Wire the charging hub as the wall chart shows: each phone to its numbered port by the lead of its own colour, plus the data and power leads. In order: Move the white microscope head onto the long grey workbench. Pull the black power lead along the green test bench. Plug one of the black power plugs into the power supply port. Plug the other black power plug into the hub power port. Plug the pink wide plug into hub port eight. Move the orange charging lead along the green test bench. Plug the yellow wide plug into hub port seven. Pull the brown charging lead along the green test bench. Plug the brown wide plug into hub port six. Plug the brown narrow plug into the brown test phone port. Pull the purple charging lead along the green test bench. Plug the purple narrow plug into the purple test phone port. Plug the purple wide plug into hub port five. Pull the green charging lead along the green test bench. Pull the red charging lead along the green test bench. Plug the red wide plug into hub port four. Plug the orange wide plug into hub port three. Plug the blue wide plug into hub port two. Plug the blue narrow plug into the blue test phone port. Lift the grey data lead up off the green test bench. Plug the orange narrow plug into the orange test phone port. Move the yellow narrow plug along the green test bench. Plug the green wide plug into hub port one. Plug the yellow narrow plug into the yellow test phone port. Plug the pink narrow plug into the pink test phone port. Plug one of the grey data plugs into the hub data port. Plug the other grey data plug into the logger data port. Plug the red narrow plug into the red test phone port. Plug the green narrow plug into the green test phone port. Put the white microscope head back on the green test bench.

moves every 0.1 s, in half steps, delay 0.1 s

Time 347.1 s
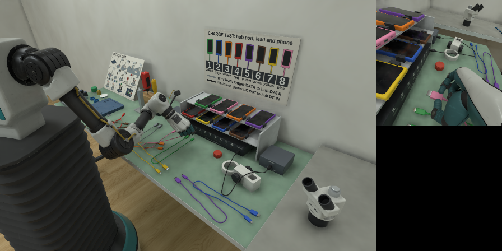C532 R498656481533590528566500425004t518533606i518559608m507545562r490542556l478542551e428621417

R592494446498492501500t501511495i502489494
R592498446498492501500t501513493i503487492
R590504445500494500500t501515492i503486491
R587514442502494499500t501516491i502484490
R582528443t502518490i501483489
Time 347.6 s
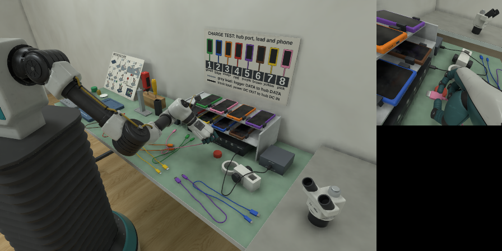C532 R523657466529591530571500430004t518533606i520559608m507545562r490543556l478542551e448604402

R576540452502498496500
R559546473502498496500
R538546492
R517530503
R501510504
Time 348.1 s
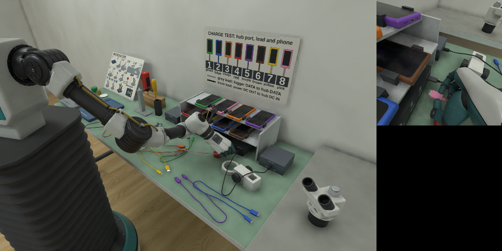C532 R540668458530590532573500431004t519533607i518559608m507545562r490543556l478542551e449604405

Rt500516491i503485490
Rt500512493i502488493r500501499
Rt499508496i501492495l500500499
Rt500508496
hold
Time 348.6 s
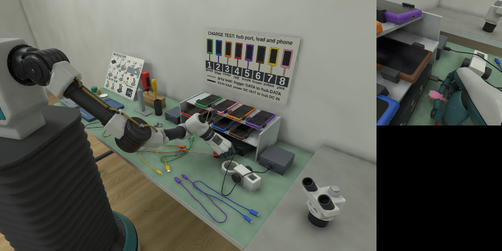C532 R539669458530590532573500431004t519533607i518559608m507545562r490544556l478542550e448605407

R497496502
hold
hold
hold
R501496504501492502500
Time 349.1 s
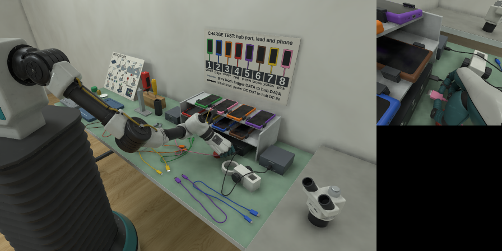C532 R539669459530590532573500431004t519533607i518559608m507545562r490544555l478542550e448605408

R506496508501486502500
R508496509501490502500
R506496508
R506496508
R504494507
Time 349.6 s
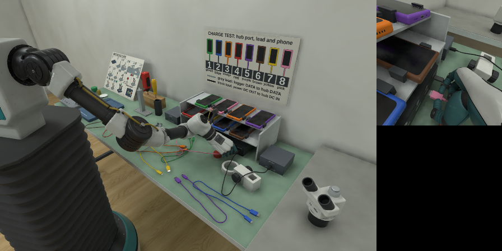C532 R541669461527590534577501436004t519533607i518559608m507545562r490544555l478542550e449605408

R504494507t500509495i502491495l501500501
R504496507500502500500t500511494i502489494
Rt500513493i502488493
Rt501515492i503486492
Rt501517491i503484490
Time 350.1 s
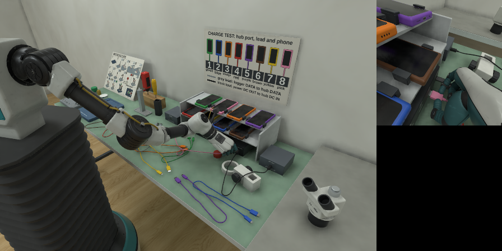C532 R542669462527590534576501435004t518533607i518559608m507545562r490544556l478542551e448605411

Rt502518489i504483489
hold
R501496504500500500500
hold
R499498503500502500500
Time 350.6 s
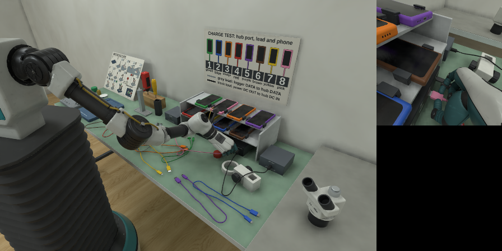C532 R542669462528590533576501435004t518533607i518559608m507545562r490544556l478542551e449605411

R502496506500506500500
R503496508500512500500
R504494509502512499500
R505494511502510499500
R506494513
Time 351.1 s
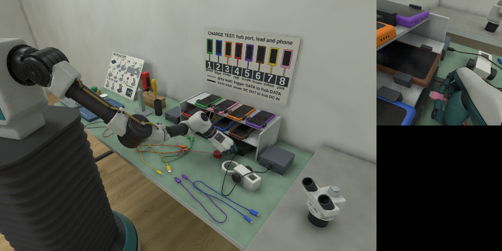C532 R542669462530590531571501430004t517533606i518559608m507545562r490544556l478542551e448606415

R507494514
R509494513
R509494513
hold
hold
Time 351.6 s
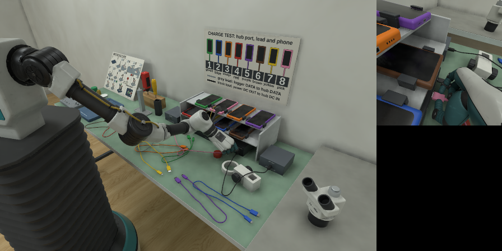C532 R544669463531590531570501428004t516533606i518560608m507545562r490544556l478542551e448607419

hold
R501496504t503514493i503486492
R498498501t501505498i501495498
Rt500499500i500501500
R498496501t500496500i500503500
R497492499t500494501i499505500
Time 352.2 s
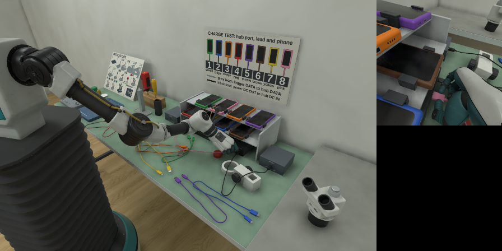C532 R544669464531590531570501429004t516533606i518560608m507545562r490544556l478542551e448607418

R494486499t501499500i500502500m500499503r500499502l500499501
R482470502498500501500t501503500
R463452510497498502500i500499500m500499504l500499501
R440450528496496505500m500500506r500500502l501499505
R420456546494494506500i500499500m500500506r500497504l501499505
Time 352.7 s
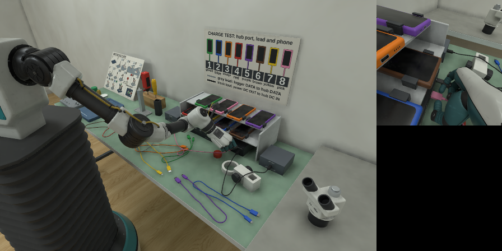C532 R540664465530590530570500429007t517531607i518563608m507544566r490543557l478541552e449605413

R413468558493492507500m500500506r500499503l500499503
R411478562493492507500r500497504l500500502
R411486564493494507500
R411492564493494507500r500499503l501500502
R410494567493494507500m500500501
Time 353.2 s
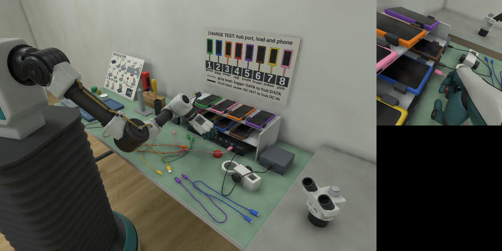C532 R518656478523594526574500433005t517532607i518562608m507543573r490539563l478540557e444610414

R414496562493494507500l500500502
R425500553494496506500r500501501l500500501
R443500540495496503500r500501501
R468500521497498502500r500501501
R490498507
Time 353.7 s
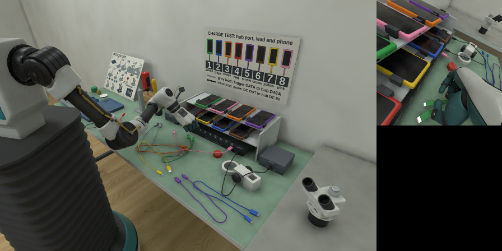C532 R497656493517596522577500437005t517532607i518562608m507543574r490540565l478540559e429620429

hold
hold
hold
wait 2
R498496497
hold
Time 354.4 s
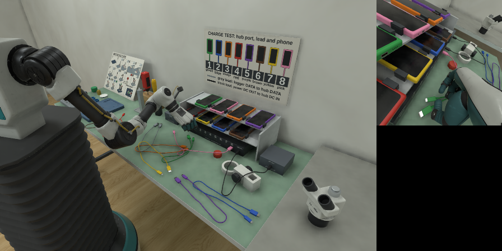C532 R496657494517596521577501437005t517532607i518562608m507543574r490540566l478539559e429621430

hold
hold
B498502499
B492508495
B483516490
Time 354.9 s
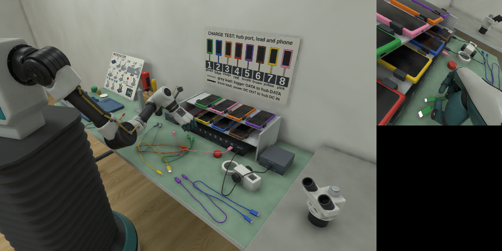C532 R496657494516596521577501437005t517532607i518562608m507543574r490540566l478539559e428621429

R492492496 B474525486
B468531482
B463536479
B461538477
B461539477
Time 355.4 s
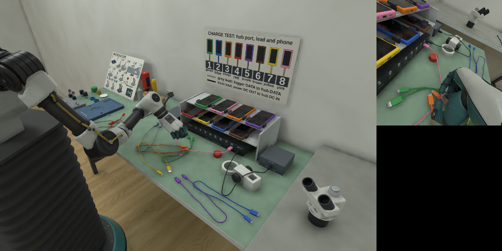C532 R482656475518596520574500432005t517532607i518562608m507543574r490540566l478539559e411621414

B464536479
B468532482
B474525485
B481518489
B490509494
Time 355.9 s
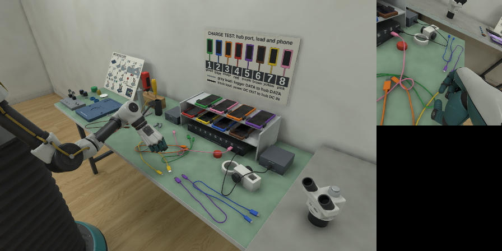C532 R462656451519596519569501427005t517532607i518562608m507543574r490540566l478539559e388621397

hold
hold
hold
hold
hold
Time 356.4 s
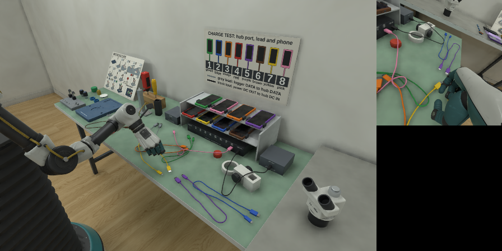C532 R461657449519596519568501426005t517532607i518562608m507543574r490540566l478539559e385621394

hold
hold
hold
hold
R495496503
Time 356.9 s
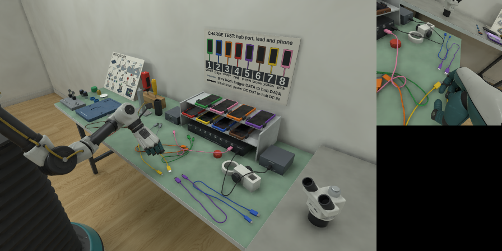C532 R460657449519596519568501426005t517532607i518562608m507543574r490540566l478539559e384621394

R479494519497500502500
R461494538495498503500
R441496556494496506500
R429498567494496506500
R424500570493496504500
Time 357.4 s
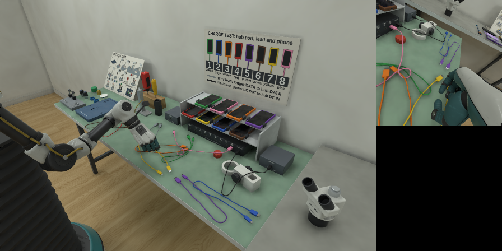C532 R452656456516597516569500427005t517532607i518562608m507543574r490540566l478539559e379623403

R423504568493496504500
R423508568494494506500
R427512563496494505500
R438518551498496504500
R456520534497498502500
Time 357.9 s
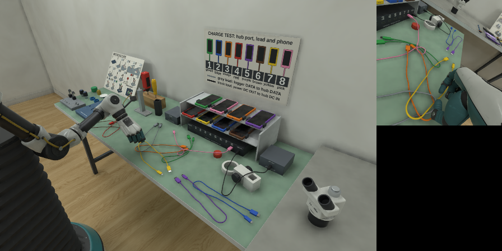C532 R432659474511599511572500431005t517532607i518562608m507543574r490540566l478539559e363623421

R476512518498498501500
hold
hold
hold
hold
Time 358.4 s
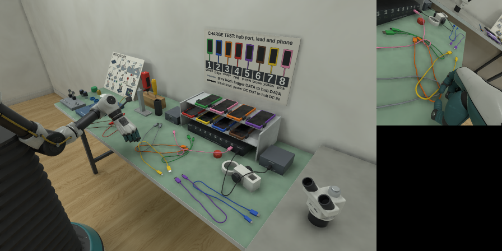C532 R426662479510599510573500432005t517532607i518562608m507543574r490540566l478539559e359623425

R510514515500506500500
R523530531500510500500
R524540529500510500500
R515540519
R506532508502504499500
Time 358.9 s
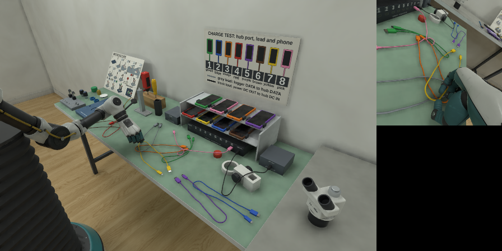C532 R430668484510599509569500428005t517532607i518562608m507543574r490540566l478539559e363619431

R498518501502502499500
R496508498
hold
hold
Rt500505500i500495500
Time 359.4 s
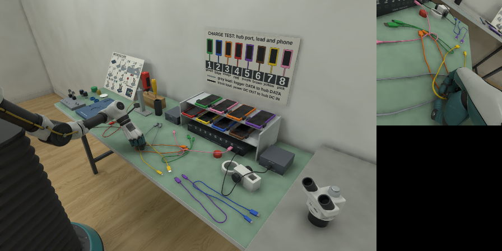C532 R431674485510599509568500427005t517532607i518562608m507543574r490540566l478539559e363617433

hold
R497496499i501495500
Ri501495500
Ri501495500
Rt500501500i500495500
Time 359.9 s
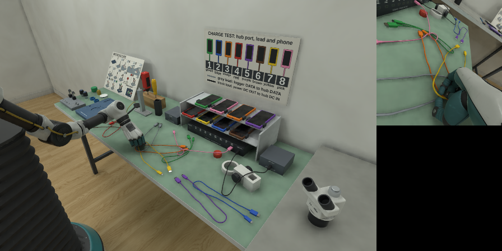C532 R431674485510599509568500427000t517537607i519556608m507543574r490540566l478539559e363617433

Rt500502500i500495499
Rt501504499i501495498
Rt501505499i501495498
Rt500501499i500498499
Rt501505497i501494497m500500499r500500499l501500499
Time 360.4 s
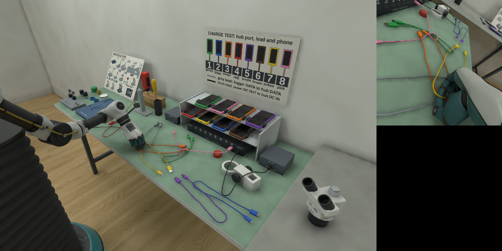C532 R431674485510599509568500427000t517538607i519552609m507543574r490540566l478539559e363617433

Rt501510494i502490494m500500497r500500497l501500497
Rt502513493i503488492
R498488501m500500497r500500497l500500497
R494478506500498500500m500500497r500500497
R484472520500494500500m500500497l500501498
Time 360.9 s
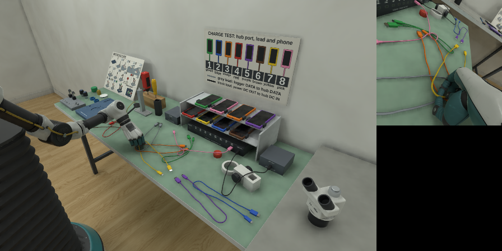C532 R431673485510599509568500427000t518539606i519551608m507543571r490540563l479540556e363617433

R476472533500492500500m500500497r500500497l501501498
R470474542501492502500m500500497l501501498
R467478544504492502500m500500497r500501497l500501498
R465482545505492504500m500500497l500500498
R463484546507492507500l500501498
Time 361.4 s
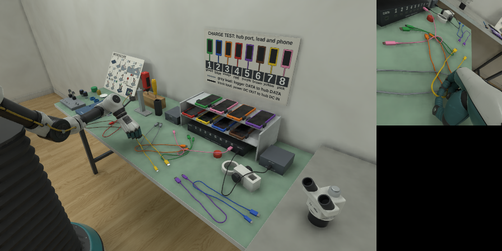C532 R425667494508599511573502431000t518539606i519551608m507544566r490540558l479541553e360615438

R466484547507494507500m500501498r500501499l500501499
R465488545507494507500
R465488545507494507500r499501499
R465490545508494509500r499501499
R467488544508496509500
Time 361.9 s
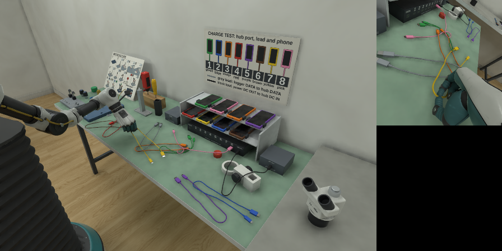C532 R416664507501598518576511436000t518539606i519551608m507545563r490542557l478542551e356611444

R469490537506496508500
R479492523
R493494507501498502500
hold
hold
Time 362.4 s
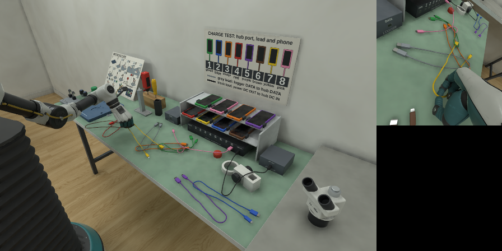C532 R410663515495598521577517439000t518539606i519551608m507545563r490542556l478542551e355607449

hold
hold
hold
hold
hold
R487490509507500507500
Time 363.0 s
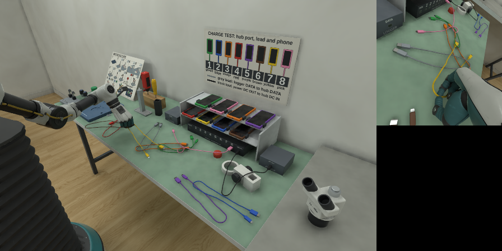C532 R410663515495597522577518439000t518539606i519551608m507545563r490542556l478542551e355607449

R476482521514498517500
R468476531517496525500
R466472535518494527500
R468470535521496527500
R469468533521496527500
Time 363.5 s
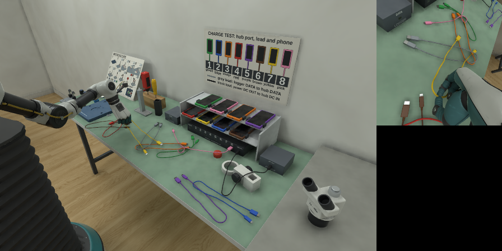C532 R403659522479592532574537444000t518539606i519551608m507545563r490542556l478542551e355606449

R473460528517496522500i502490493
R477450523516494516500
R484442516511496509500
R491440508508498504500t501511494
R495438503507498500500
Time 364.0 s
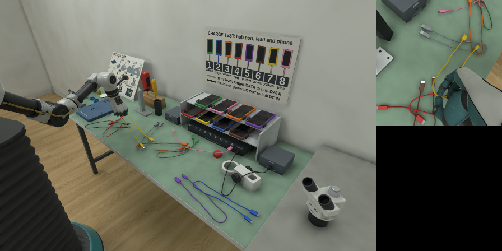C532 R397647529462581544568557454000t518539606i520551607m507545563r490542556l478542551e356605450

R497438499505496497500
R499436498505496497500
R500436500505498497500
R498442501503498498500
R497452499503498498500
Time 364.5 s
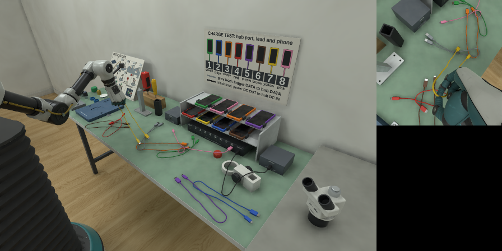C532 R397631530462579548570559459000t518539606i520551607m507545563r490542556l478542551e356603452

R497472499
hold
R497496499
hold
hold
